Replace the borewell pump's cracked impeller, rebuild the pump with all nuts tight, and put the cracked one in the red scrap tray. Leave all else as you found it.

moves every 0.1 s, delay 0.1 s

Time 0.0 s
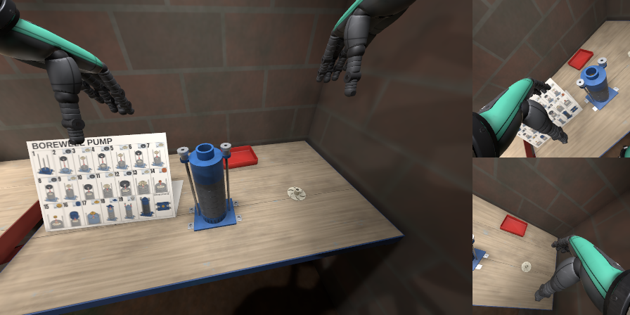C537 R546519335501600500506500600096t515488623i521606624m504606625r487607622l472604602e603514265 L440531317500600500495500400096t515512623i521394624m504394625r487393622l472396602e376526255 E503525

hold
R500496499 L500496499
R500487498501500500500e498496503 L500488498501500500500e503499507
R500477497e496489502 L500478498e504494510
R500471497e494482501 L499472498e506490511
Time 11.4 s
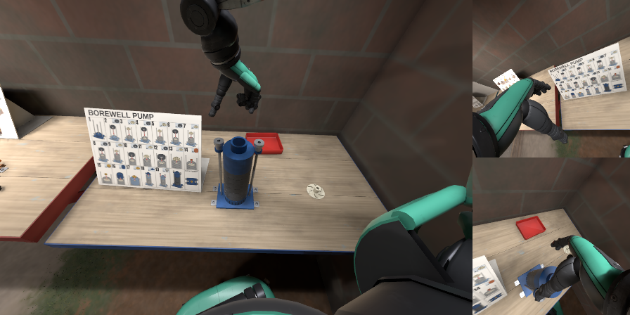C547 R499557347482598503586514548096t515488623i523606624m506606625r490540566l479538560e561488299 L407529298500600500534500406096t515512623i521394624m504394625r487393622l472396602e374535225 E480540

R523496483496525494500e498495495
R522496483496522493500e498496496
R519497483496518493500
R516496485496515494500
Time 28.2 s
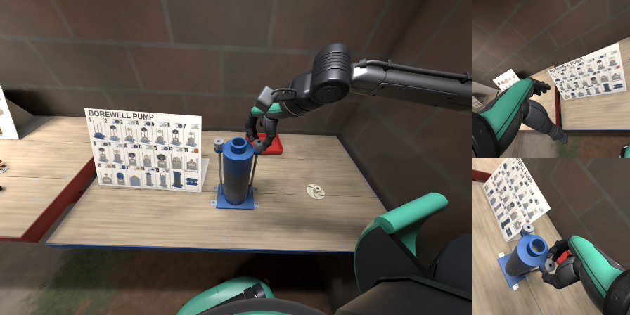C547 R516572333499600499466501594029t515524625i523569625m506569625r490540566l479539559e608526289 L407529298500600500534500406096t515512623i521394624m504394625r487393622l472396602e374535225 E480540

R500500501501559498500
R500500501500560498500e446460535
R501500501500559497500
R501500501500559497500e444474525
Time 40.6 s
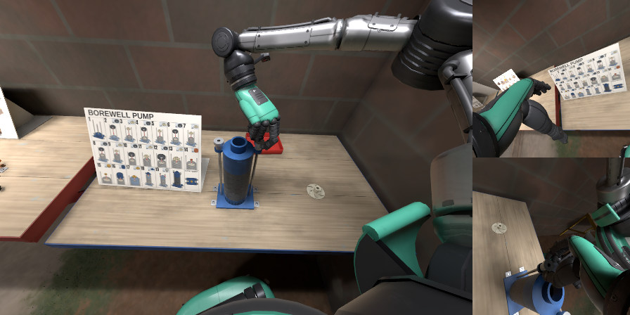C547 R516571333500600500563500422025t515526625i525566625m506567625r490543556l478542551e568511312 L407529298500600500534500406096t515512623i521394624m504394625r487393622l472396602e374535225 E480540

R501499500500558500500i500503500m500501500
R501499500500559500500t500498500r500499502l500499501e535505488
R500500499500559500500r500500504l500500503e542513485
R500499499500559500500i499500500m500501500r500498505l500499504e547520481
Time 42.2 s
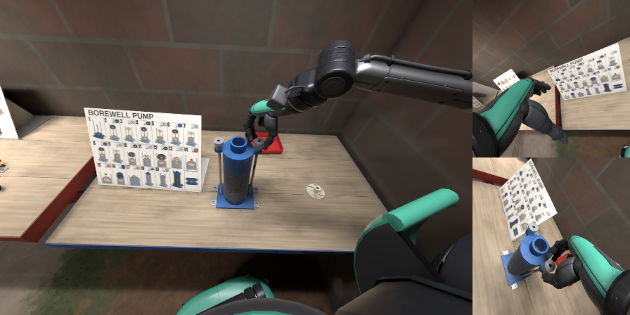C547 R516572333500600498444501583029t515525625i524569625m506569625r490540566l478539560e611528285 L407529298500600500534500406096t515512623i521394624m504394625r487393622l472396602e374535225 E480540

R500500501501556498500
R500499501501558498500e454463536
R500500501501558498500e446459532
R501500501501559498500
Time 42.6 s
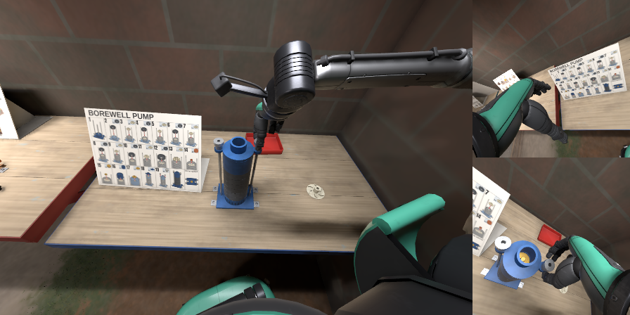C547 R516572333499600499521501598029t515525625i524569625m506569625r490540566l478539560e599518297 L407529298500600500534500406096t515512623i521394624m504394625r487393622l472396602e374535225 E480540

R501500500501559498500e445477524
R500501499500559497500e447477517
R500500500499548497500
R500499500500526498500e479491504
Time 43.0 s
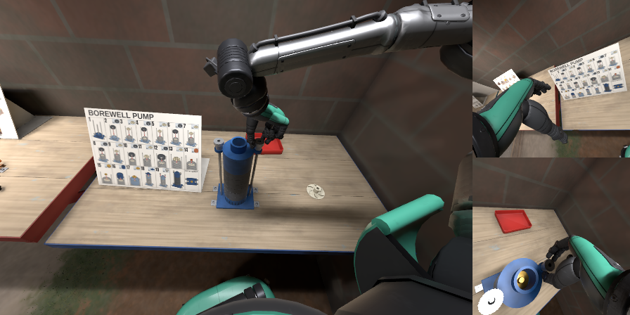C547 R516572333500600500586500550029t515525625i524569625m506569625r490540566l478539560e578506306 L407529298500600500534500406096t515512623i521394624m504394625r487393622l472396602e374535225 E480540

hold
hold
hold
hold
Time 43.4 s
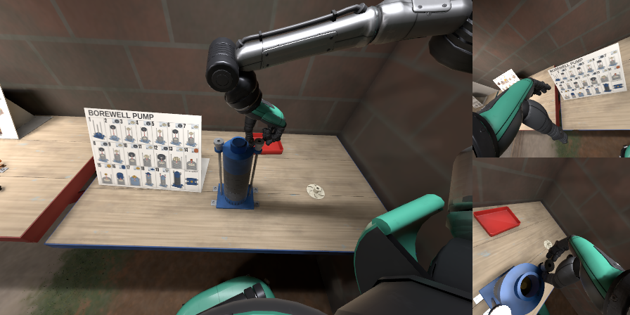C547 R516572333500600500592500538029t515525625i524569625m506569625r490540566l478539560e572504307 L407529298500600500534500406096t515512623i521394624m504394625r487393622l472396602e374535225 E480540

R499500500500499500500t500506500i500495500m500495500
R500500500500498500500
R500499500500498500500t500506500i500495500m500495500
R501499500500497500500t500500499i500495500m500495500
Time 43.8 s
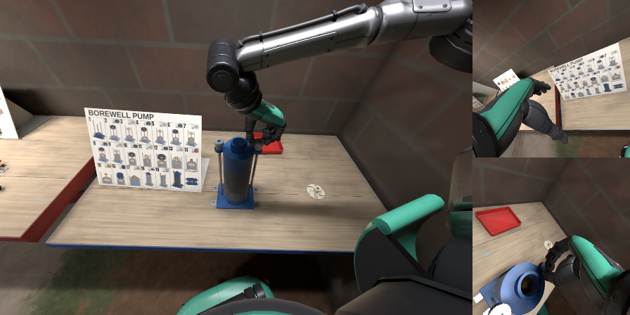C547 R516572333500600500592500540022t515528625i524565626m506565626r490540566l478539560e573504307 L407529298500600500534500406096t515512623i521394624m504394625r487393622l472396602e374535225 E480540

R500500500500492500500t500511497i499496499m500496498r500500499l501501499
R500500499499483501500t502522493i498491497m500492496r500500497l501500497
R500500499499466501500t503531488i498488495m500488494l501500497
R500500500500451501500t502529489r500500497e539506484
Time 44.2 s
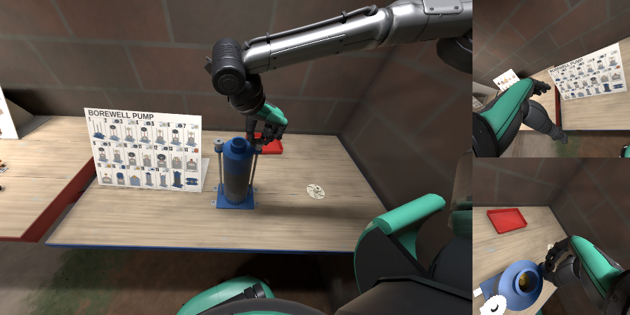C547 R516572333500600499583500556019t516529624i523564625m506564625r490540564l479539558e575504306 L407529298500600500534499406096t515512623i521394624m504394625r487393622l472396602e374535224 E480540

R500499499500443501500t502529489i498487495r500500497l501500497
R500499499500441501500m499487495
R499500499500440501500t502528489r500500497l500500498e556536470
R499499499500440501500r500501497l500500498
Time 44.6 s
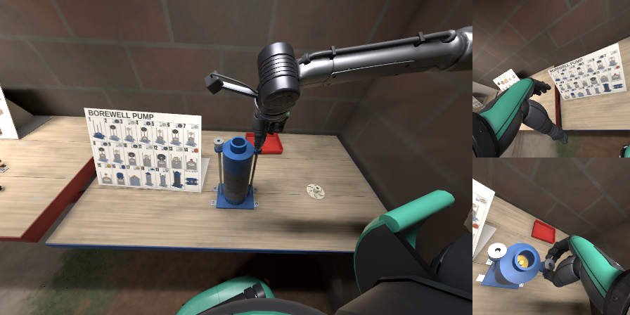C547 R516572333501600499517501599019t516530624i524564625m506564625r490540561l479539555e593511299 L407529298500600500534500406096t515512623i521394624m504394625r487393622l472396602e374535224 E480540

R499499499500442502500
R499499499500445502500
R498499499500446501500r500501498l500501499
R498498499500447501500
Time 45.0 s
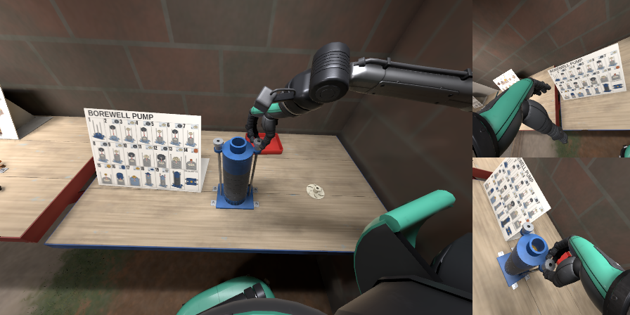C547 R516572333501600499440501580018t515530624i523563625m505564625r490541558l479539553e610527286 L407529298500600500534500406096t515512623i521394624m504394625r487393622l472396602e373535224 E480540

R498498499500448502500
R498498500500448502500r499501499l500501499
R498498500500447501500
R498498499500444501500
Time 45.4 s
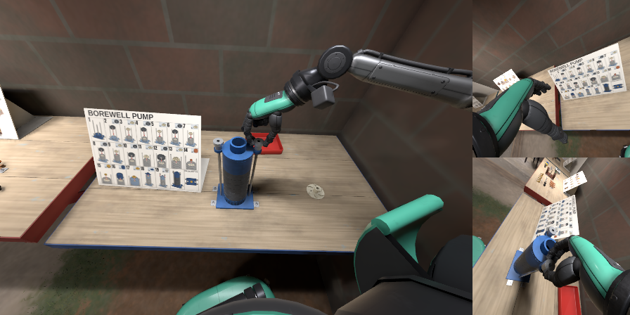C547 R516572333501600500402501518019t515529624i523563625m505563625r490542556l478541552e611530285 L407529298500600500534500406096t515512623i521394624m504394625r487393622l472396602e373535224 E480540

R498498499500441501500
R498498499500440501500
R498498499499440500500
R499498499499439500500e454488534
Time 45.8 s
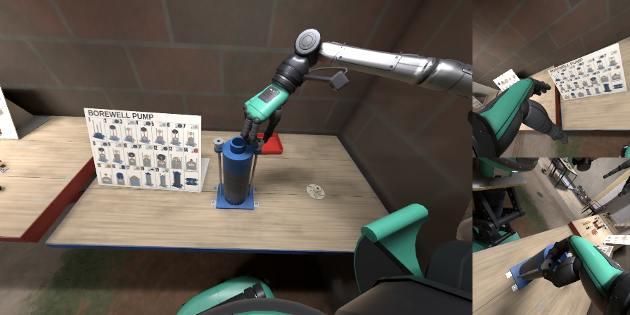C547 R516572333500600501420500440018t517529624i523563625m505563625r490542556l478541551e600525297 L407529298500600500534500406096t515512623i521394624m504394625r487393622l472396602e373535224 E480540

R499497499499439500500
R499497499500439499500t500529489r500501499l500501500e454488524
R499497499500440499500
R499496499500440499500e460488514
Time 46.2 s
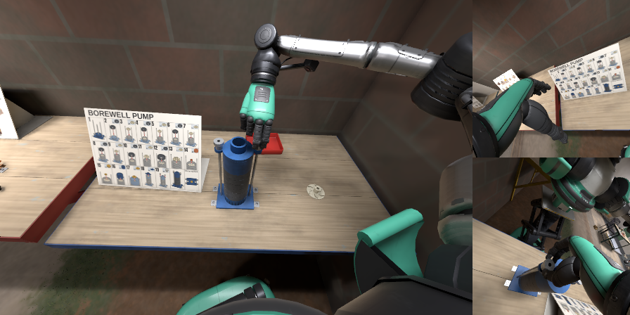C547 R516572333499600500504500400018t516530624i523564625m505564625r490543556l478542551e579521311 L407529298500600500534500406096t515512623i521394624m504394625r487393622l472396602e374535224 E480540

R500497499500440499500e467482507
R500498500501439499500e472472500
R500498500501446498500e478471496
R501498499500468497500
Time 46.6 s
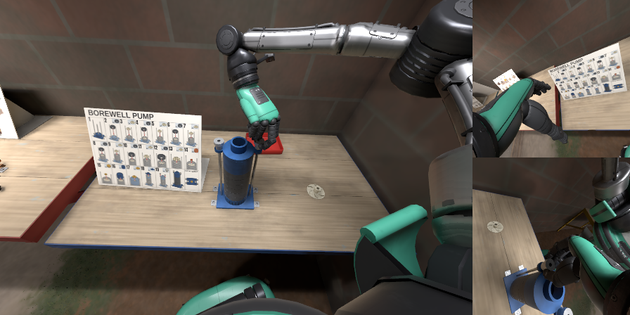C547 R516571333498600500571501430018t515530624i523564625m505564625r490543556l478542551e570514313 L407529298500600500534500406096t515512623i521394624m504394625r487393622l472396602e374535224 E480540

R501498499500489498500t501527490i498486496m500486494
hold
hold
hold
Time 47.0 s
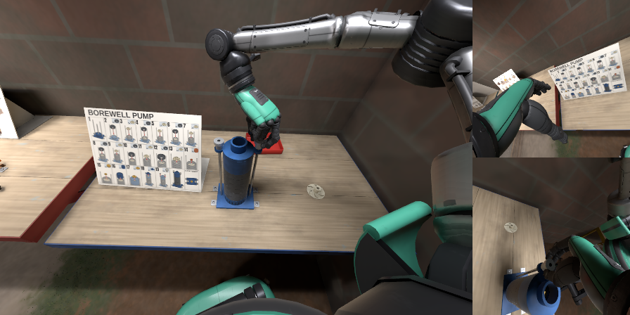C547 R516571333500600499582500443018t514530624i524563625m505564625r490543556l478542551e567510312 L407529298500600500534499406096t515512623i521394624m504394625r487393622l472396602e374535224 E480540

hold
hold
R501499499
hold
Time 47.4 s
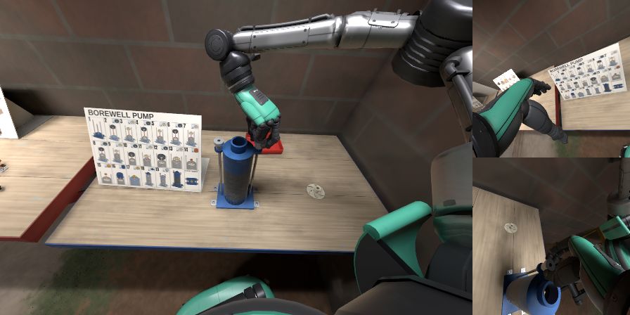C547 R516571333500600500582500443018t514530624i524563625m505564625r490543556l478542551e567510312 L407529298500600500534500406096t515512623i521394624m504394625r487393622l472396602e374535225 E480540

hold
R500488499t504528489m500486493e499488495
R502479502500503500500e497479491
R510480515500520500500e501484492
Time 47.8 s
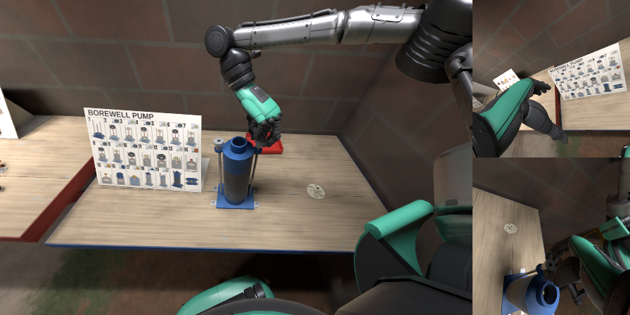C547 R516567333500600500582500442018t514530624i524563625m505564625r490543556l478542551e567506310 L407529298500600500534500406096t515512623i521394624m504394625r487393622l472396602e374535224 E480540

R519491529500539499500e504500499
R524512537500552499500e509513504
R524534536500556500500e516528508
R520548530500557500500e524540508
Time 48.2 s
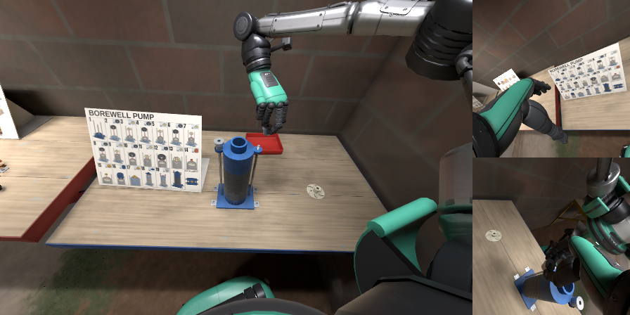C547 R525571346500600500528499404018t514530624i524563625m505564625r490543556l478542551e570510311 L407529298500600500534500406096t515512623i521394624m504394625r487393622l472396602e374535224 E480540

R515554522500557500500e532547504
R511557516501558500500e536542496
R509559512501558499500e539539489
R506559509501558500500e539531484
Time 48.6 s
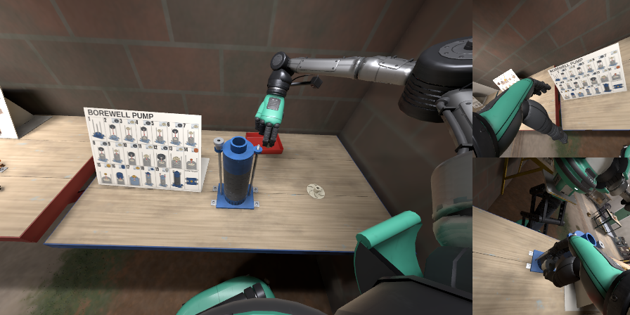C547 R530595354501600499448500414018t514530624i524563625m505564625r490543556l478542551e583528311 L407529298500600500534500406096t515512623i521394624m504394625r487393622l472396602e374535224 E480540

R505561506501558500500e539528479
R503560505501558500500e537525476
R502559503501558501500e532520476
R500558501501555501500
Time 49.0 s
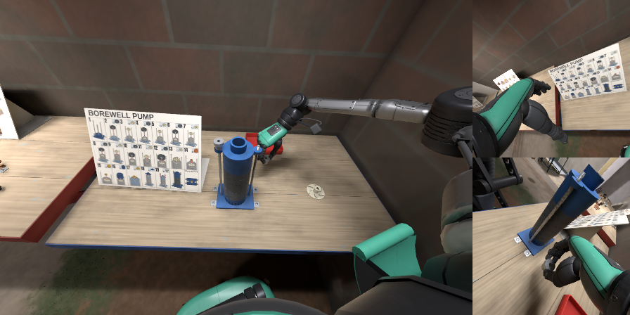C547 R532617357502600498404501471018t514530624i524563625m505564625r490543556l478542551e594536305 L407529298500600500534500406096t515512623i521394624m504394625r487393622l472396602e374535224 E480540

R499552500502549500500
R499539499502531500500
R498524499
R498513499
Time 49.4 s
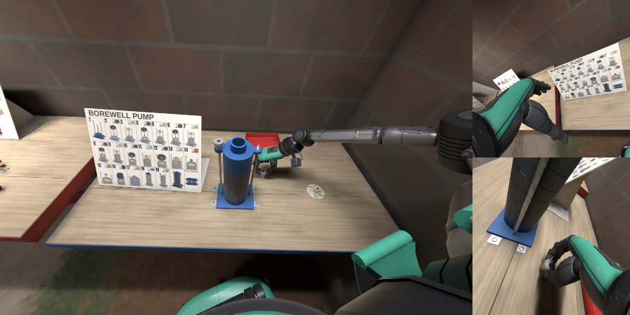C547 R533637357501600499404501527018t514530624i524563625m505564625r490543556l478542551e600541300 L407529298500600500534500406096t515512623i521394624m504394625r487393622l472396602e374535225 E480540

R499507499
hold
R499500500
hold
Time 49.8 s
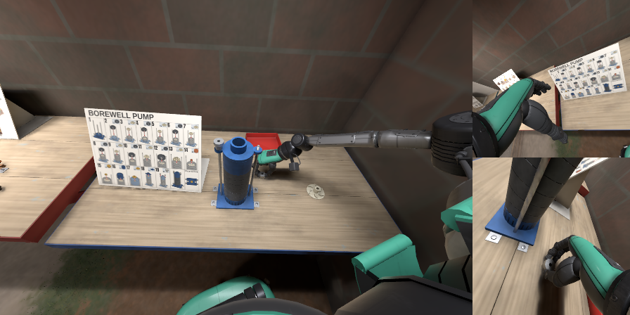C547 R533640357501600500404501527018t514530624i524563625m505564625r490543556l478542551e599543300 L407529298500600500534500406096t515512623i521394624m504394625r487393622l472396602e374535224 E480540

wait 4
R500500500
hold
hold
hold
Rt502514496i499493498m501493497
R500500499500499501500t501500500i500499500m500499500
R500499500500500501500t500499500i500501500m500501500
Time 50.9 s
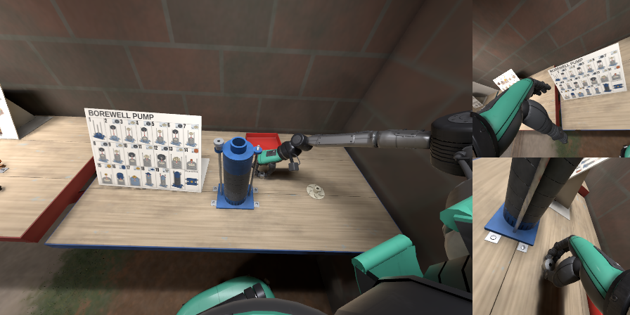C547 R533640357501600500404501527019t514530624i524563625m505564625r490543556l478542551e599543300 L407529298500600500534500406096t515512623i521394624m504394625r487393622l472396602e374535224 E480540

R500499500500502500500t500499500i500502500m499502500
R500499500500501500500t500499500i500502500m500502500
R500497500500498500500t500498500i500503500m500502500
R500487500t500495500i500505500m500505500r500499504l501498502
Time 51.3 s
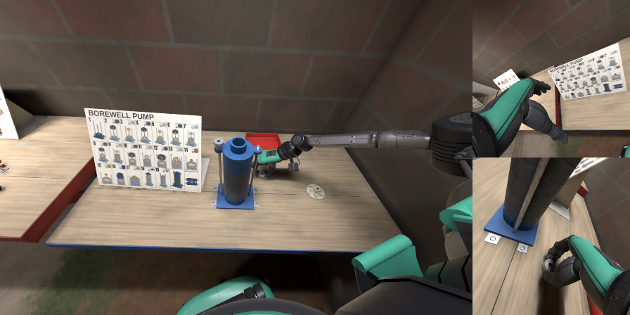C547 R532640357500600500404500528024t515527625i524566626m505567625r490543556l478542551e599543300 L407529298500600500534500406096t515512623i521394624m504394625r487393622l472396602e374535224 E480540

R500473500m501504500l500499503
R500455500m501502500r500498507l501498505
R499441499t500499500l500500504
R499432499r500500503l500500502
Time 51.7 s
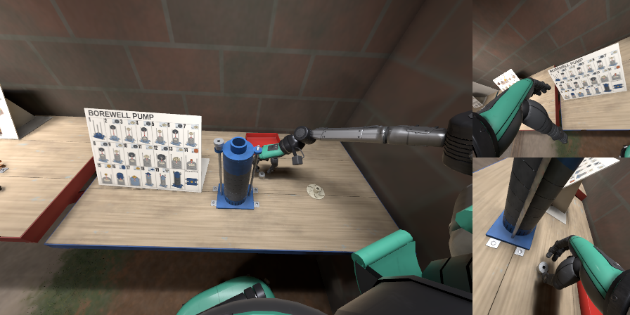C547 R532629357500600500403500526033t515523625i524571626m506571625r490541560l478540554e603540297 L407529298500600500534499406096t515512623i521394624m504394625r487393622l472396602e374535224 E480540

R498430499r500500502l500500502
R497429499r500500502
R496429498499501499500e506487492
R494431497499510499500r500500502l501500501e506488491
